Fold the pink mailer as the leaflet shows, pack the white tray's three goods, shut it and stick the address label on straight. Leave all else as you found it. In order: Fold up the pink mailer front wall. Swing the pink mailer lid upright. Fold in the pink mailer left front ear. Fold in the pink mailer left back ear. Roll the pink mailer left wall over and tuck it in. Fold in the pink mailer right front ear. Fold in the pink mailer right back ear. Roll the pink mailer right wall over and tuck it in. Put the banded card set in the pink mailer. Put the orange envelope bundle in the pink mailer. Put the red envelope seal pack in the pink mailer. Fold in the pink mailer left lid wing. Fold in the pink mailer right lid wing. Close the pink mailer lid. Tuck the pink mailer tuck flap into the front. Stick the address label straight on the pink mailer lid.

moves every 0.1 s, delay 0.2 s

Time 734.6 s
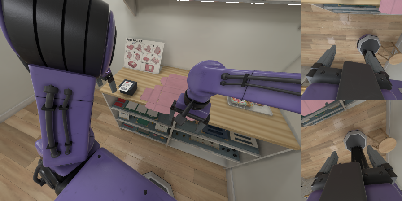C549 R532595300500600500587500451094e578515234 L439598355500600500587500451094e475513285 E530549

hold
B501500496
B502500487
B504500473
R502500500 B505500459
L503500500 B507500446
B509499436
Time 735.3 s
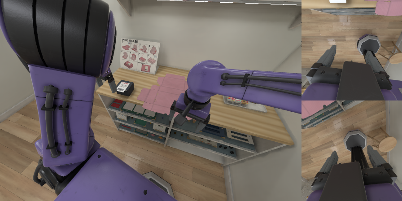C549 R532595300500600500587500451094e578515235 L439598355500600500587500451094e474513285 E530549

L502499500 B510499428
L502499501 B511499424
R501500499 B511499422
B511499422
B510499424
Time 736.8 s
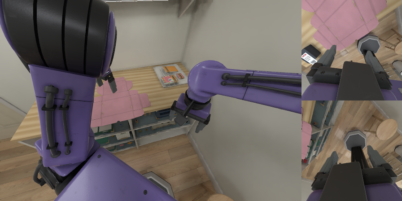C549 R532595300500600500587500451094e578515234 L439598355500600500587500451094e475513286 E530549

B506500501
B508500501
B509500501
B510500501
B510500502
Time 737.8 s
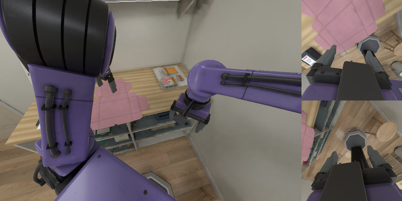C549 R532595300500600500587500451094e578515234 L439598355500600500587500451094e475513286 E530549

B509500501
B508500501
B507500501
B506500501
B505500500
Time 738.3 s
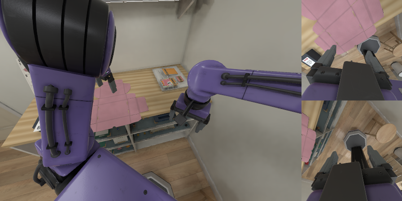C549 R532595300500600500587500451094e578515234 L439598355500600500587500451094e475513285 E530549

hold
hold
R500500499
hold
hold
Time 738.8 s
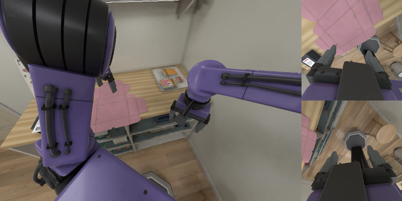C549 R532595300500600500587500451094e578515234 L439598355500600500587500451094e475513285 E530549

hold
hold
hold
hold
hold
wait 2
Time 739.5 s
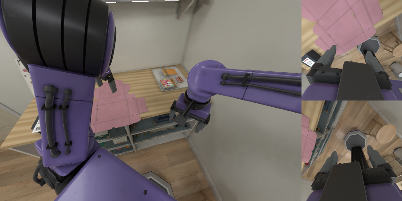C549 R532595300500600500587500451094e578515234 L439598355500600500587500451094e475513286 E530549

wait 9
E499500
E486501
E459504
E425507
E396509
E384510
E391510
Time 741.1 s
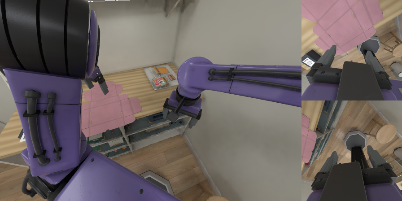C550 R519595305500600500595500468094e576515249 L417598343500600500595500468094e465513280 E519550

E418508
hold
hold
hold
hold
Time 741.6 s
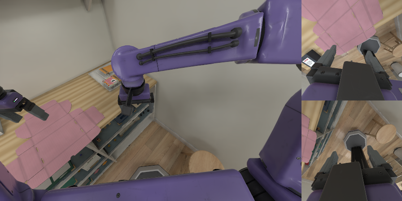C553 R485594306500600500599500512094e561514280 L377597296500600500599500512094e447512261 E494552

hold
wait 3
B500500502
B500500505
B500500509
B500500512
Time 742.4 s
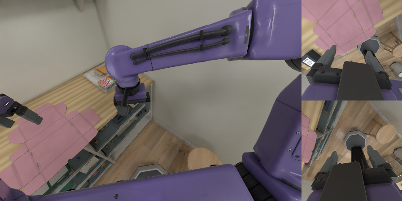C553 R483594306500600500599500514094e559514282 L375597293500600500599500514094e446512260 E492552

B500500514
B500500515
B500500516
B500500517
B500500518
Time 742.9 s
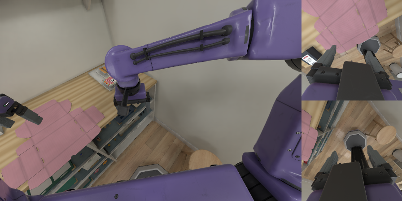C553 R483594306500600500599500514094e560514282 L375597293500600500599500514094e446512260 E492552

B500500517
B500500516
B500500515
B500500514
B500500512
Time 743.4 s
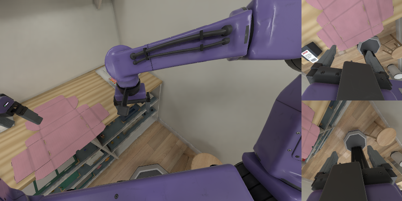C553 R483594306500600500599500514094e559514282 L375597293500600500599500514094e446512260 E492552

B500500509
B500500506
hold
hold
hold
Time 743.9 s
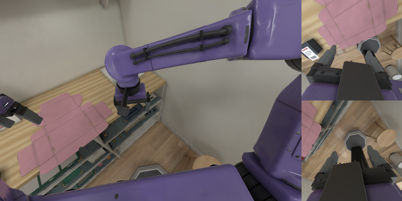C553 R483594306500600500599500514094e559514282 L375597293500600500599500514094e446512260 E492552

hold
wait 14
B498500500
B488500500
B473500500
B458500500
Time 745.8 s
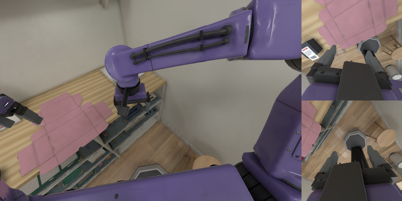C553 R483594306500600500599500514094e559514282 L375597293500600500599500514094e446512260 E492552

B450500500
B449500500
B457500500
B471500500
B488500501
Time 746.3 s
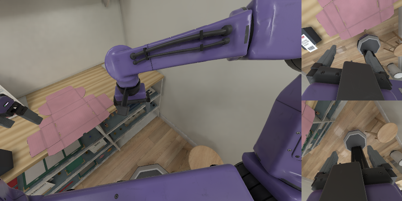C552 R483594306500600500599500514094e559514286 L375597294500600500599500514094e446512264 E492552

B498500509
B502500523
L499500500 B501500540
R498499497 B500500554
L498500495 B500500564
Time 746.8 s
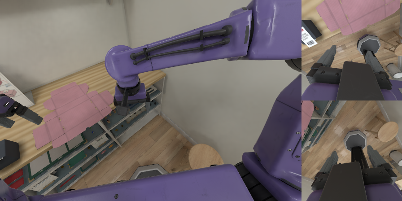C553 R483594305500600499599500514094e560514280 L375597293500600500599500514094e446512259 E492552

B500500571
B500500576
R500500501 L500500501 B500500577
B500500575
B500500569
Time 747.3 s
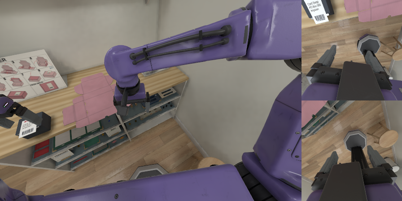C553 R482594306500600500599500514094e561514280 L375597293500600500599500514094e447512261 E492552

B500500561
R501500500 L501499501 B500500549
B500500536
R502500501 L502499502 B500500520
R502500500 B501500505
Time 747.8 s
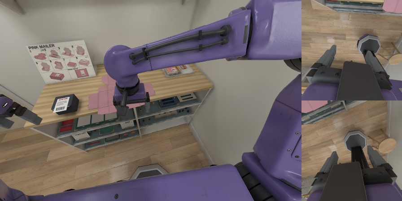C553 R482594306500600500599500514094e560514281 L375597293500600500599500514094e447512260 E492552

R502500500 L502500501 B505500492
B511500481
B517500471
R501501504 L501501504 B523499461
R501501503 B529499452
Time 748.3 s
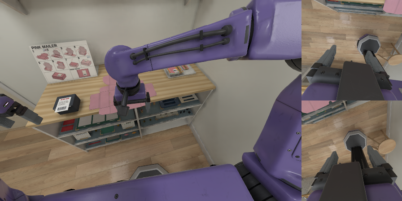C553 R483594306500600500599500514094e559514283 L375597294500600500599500514094e446512259 E492552

B535498444
L501499502 B539498438
B543497430
R502500501 B547497425
L502500501 B550496421
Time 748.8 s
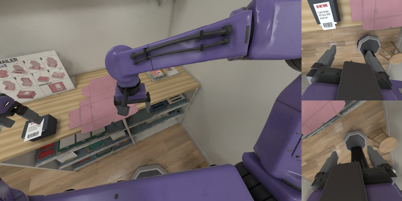C553 R483594306500600500599500514094e558514281 L375597294500600500599500514094e446512257 E492552

B551496418
B552496416
B553496416
B553496416
B551496417
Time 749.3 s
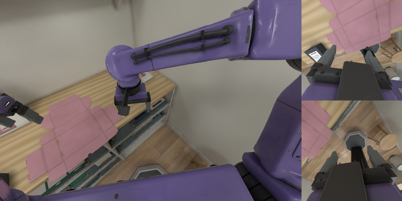C553 R483594306500600500599500514094e558514281 L376597294500600500599500514094e446512255 E492552

B549496421
B547496425
B543497431
B539497438
B534498446
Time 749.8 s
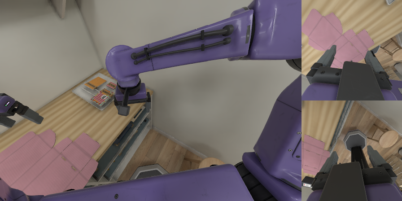C553 R483594306500600500599500514094e558514281 L376597294500600500599500514094e446512256 E492552

B530498454
L499499498 B524499463
R499499498 B518499472
L499500497 B511499482
hold
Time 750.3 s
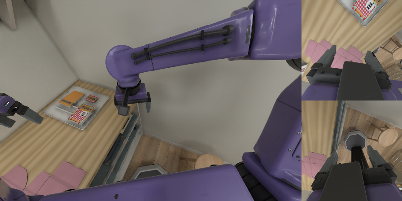C553 R483594305500600499599500514094e559514281 L375597293500600500599500514094e446512259 E492552

B501499500
L500499497 B500499508
R499500499 B500499517
B499499527
L499500500 B500499534
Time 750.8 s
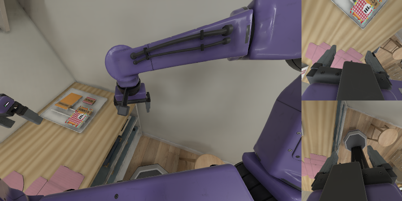C553 R483594306500600500599500514094e559514282 L375597293500600500599500514094e446512260 E492552

B500499542
B500499549
L499500499 B500499556
B500499562
R499500500 B500499568
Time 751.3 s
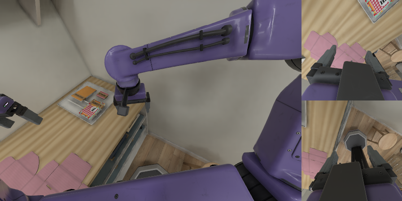C553 R482594306500600500599500514094e559514282 L375597293500600500599500514094e446512260 E492552

B500499573
B501499577
L500500499 B501499581
B501499584
L500500499 B500499586
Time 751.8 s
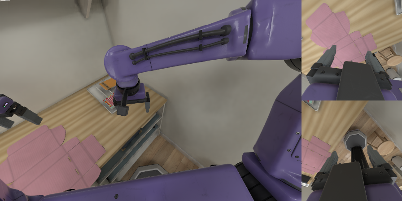C553 R482594306500600500599500514094e561514280 L375597293500600500599500514094e447512261 E492552

B500499588
B501499588
B501499588
B501499587
B501499586
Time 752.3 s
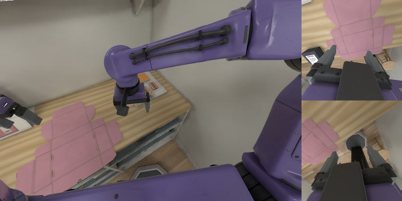C553 R482594306500600500599500514094e559514282 L375597293500600500599500514094e446512260 E492552

B501499582
B501499580
B501499575
B501498571
B501498565
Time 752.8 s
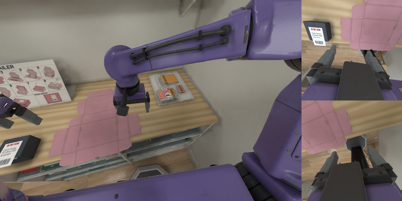C553 R482594306500600500599500514094e561514280 L375597293500600500599500514094e447512261 E492552

B501498559
B501498553
R501500500 L501499501 B501498546
B501498539
B501498531
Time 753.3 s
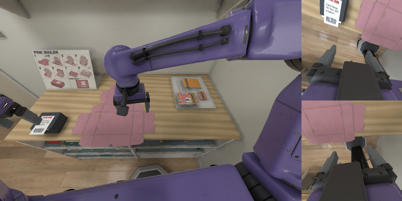C553 R482594306500600500599500514094e560514281 L375597293500600500599500514094e447512260 E492552

L501500501 B501498523
R501500500 B501498515
L501500501
hold
hold
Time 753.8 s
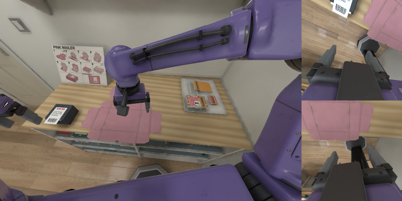C553 R482594306500600500599500514094e559514282 L375597293500600500599500514094e446512260 E492552

R501500500
hold
L500500500
hold
hold
R500522500503502502479 L508507505501508499500 B500500500
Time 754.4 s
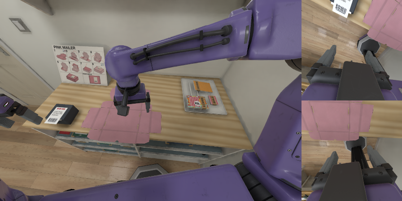C553 R483594306500600500599500514094e559514282 L375597293500600500599500514094e446512260 E492552

R500544501505504504460 L515515511502515499495
R500560501507505505475e488504506 L520521515502520498500
R499560501507505505476e483504505 L520521516502521498495
R494557497507505505500e473503501 L521521516502522498500
R488552494508505506489e464502495 L521521515502522498500
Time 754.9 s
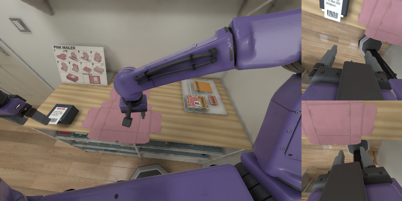C553 R482609306496600506599503510036e557515283 L380602297502600502600498496087e446512259 E492552

R480546489508505506500 L521522515502521498500
R475539486507504505500 L519521514502520498500
R481525489e471508498 L513514510502514498500
R490511494502501502500e498512516 L506506505501507499497
Re517515531 L503501501501501500497
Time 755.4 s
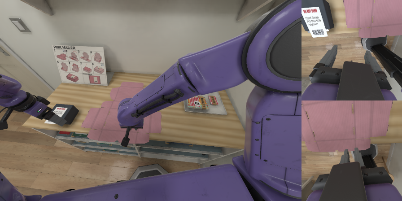C553 R475631302490598517599510503019e540516280 L389612304505600503593496463087e444512261 E492552

R501500500e522519535
Re522523536
R494503497501501501491e513525531 L502502502500502499500
R479511489503502502500e486518513 L509510508501509499500
R469516484504503503500e469516504 L515516512501514498500
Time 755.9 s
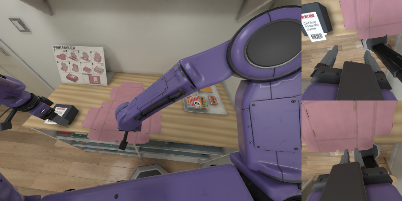C553 R474632301489598518599511503018e543523292 L390613305506600504592496461084e443512260 E492552

R475513486e477518507 L513513509501511499500
R488506493e497522517
Re511525523
R499501499501500501490e509526522 L504500502500501500496
R483508490503502502500e486522510 L511507508501508499500
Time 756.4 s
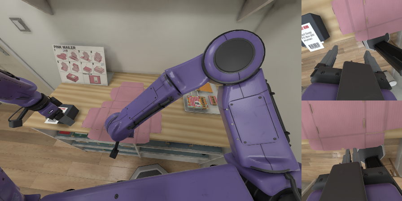C553 R466637297487597522599513500010e539532298 L395617308508600504586495449084e443513262 E492552

R467515482504503503500e466520499 L518516514502515499500
R469514483e467514494 L523521518502520498500
R483507491502501501500e483508497 L525521519502521498497
R497501498 L529518521502521498500
R502500500 L531516522503521498500e498507512
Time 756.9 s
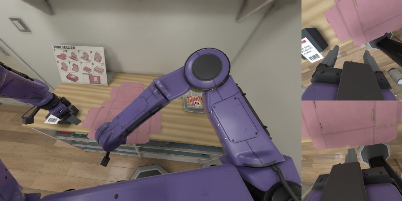C553 R457641292485595526599516498000e532542302 L402623313510599504575495434077e442514264 E492552

L531515521502522498500
L529515521502522498497
L531515523503521498500
L533516525503521497500
L537515527503521497500
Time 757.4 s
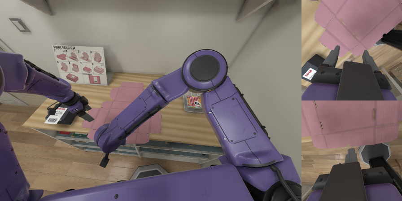C553 R456641292485595526599516498000e531543302 L415630323514599503548495412074e440518270 E492552

L538516528502521498500e504516518
L538516528502521498500e507518518
L538516527502521498497e507520519
L538516527503521497500e506520518
L536515526503520498500
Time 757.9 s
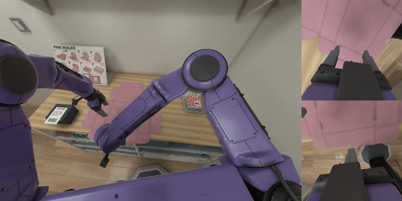C553 R456641292485595526599516498000e531543302 L431638336518598500516497401074e441524278 E492552

L525510518502514498500
hold
hold
L499500499
hold
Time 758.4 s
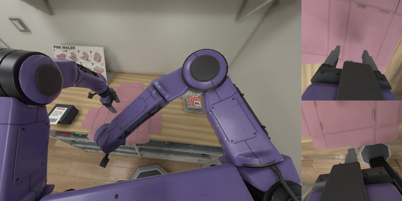C553 R456641292485595526599516498000e530543302 L443642344521598498493500400071e443532284 E492552

hold
hold
L500519500
R499500499 L500536500
R498500499500501500500 L500543499
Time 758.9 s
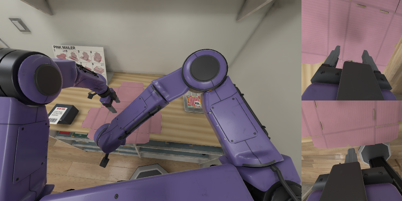C553 R456641292485595526599516498000e530543302 L443643344521598498493500400071e442532284 E492552

L499535501
L499525500
L500518499501501501500
L501510499
R501500500
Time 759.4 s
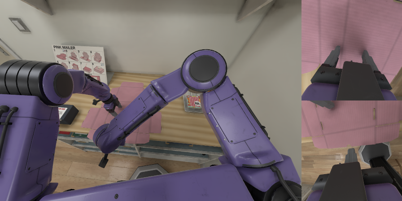C553 R456641291485595526599516497000e530543302 L443659344521598498493500400071e440541290 E492552

hold
hold
hold
hold
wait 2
R499500502
